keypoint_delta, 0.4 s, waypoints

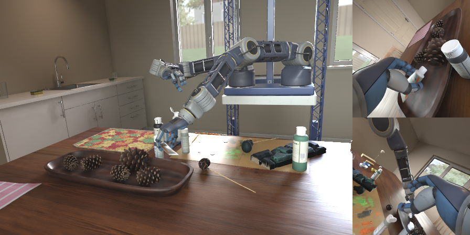R 13 138 1146, 39 78 -49, 26 -60 -75, 43, tips 12 12 104, 20 67 105, 6 67 106, -8 34 55. L -61 314 850, -26 96 -5, 84 26 47, 26, tips 13 -19 105, 19 -56 105, 5 -58 106, -9 -36 47. Camera 416, -2 24 97, 100 7 0

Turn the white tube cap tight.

R501500500499504503501498496t500500500i500500500m500500500r500500500 L486548493490495478513501492t501485496i500507498m500507497r500500500
